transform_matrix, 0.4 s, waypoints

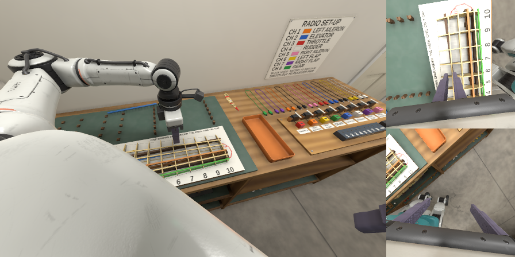R 296 -225 269, 0 0 -100, 0 -100 0, 128. L 352 274 93, -1 1 -100, -67 -74 0, 15. Base. Head 34 49. Camera 135 44 503, 55 37 -75, 56 -83 0
right matrix: 1.000 0.001 0.000 0.296 0.001 -1.000 0.004 -0.225 0.000 -0.004 -1.000 0.269; gripper: 0.128
left matrix: 0.744 -0.668 -0.009 0.352 -0.668 -0.744 0.009 0.274 -0.013 -0.001 -1.000 0.093; gripper: 0.015
base: 0.000 0.000 0.000
head: 0.598 0.849

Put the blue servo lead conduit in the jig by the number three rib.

right matrix: 1.000 0.000 0.000 0.296 0.000 -1.000 0.004 -0.225 0.000 -0.004 -1.000 0.269
left matrix: 0.955 -0.295 -0.015 0.348 -0.295 -0.956 0.005 0.339 -0.016 -0.001 -1.000 0.095
